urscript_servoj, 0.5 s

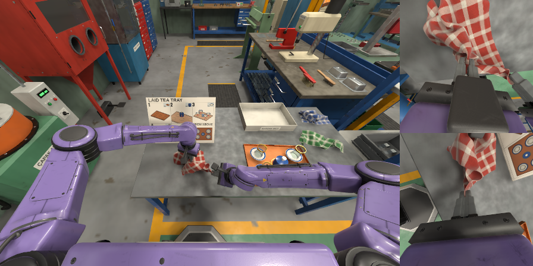R joints 78 55 66 132 16 52 5, 402 -74 901, 42 42 -80, 91 -22 36, 2. L joints 89 25 72 95 -68 -86 76, 477 53 918, 0 0 -100, -34 -94 0, 10. Torso joints 829. Base. Head 0 50. Camera 127 0 1541, 64 0 -77, 0 -100 0
servoj([1.3678, 0.9569, 1.1469, 2.2968, 0.2761, 0.9071, 0.0914]) # right
rq_move(250) # right
servoj([1.5517, 0.4357, 1.2651, 1.6588, -1.1805, -1.4997, 1.3263]) # left
rq_move(229) # left
set_torso([0.829])
set_base([0.000, 0.000, 0.0000])
set_head([0.0025, 0.8721])

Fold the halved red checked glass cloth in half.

servoj([1.4363, 1.0680, 1.0731, 2.2581, 0.4609, 0.8040, -0.0711]) # right
rq_move(255) # right
servoj([1.4749, 0.2466, 1.2715, 1.4601, -1.2080, -1.4712, 1.3203]) # left
rq_move(241) # left
set_torso([0.830])
set_base([0.000, 0.000, -0.0001])
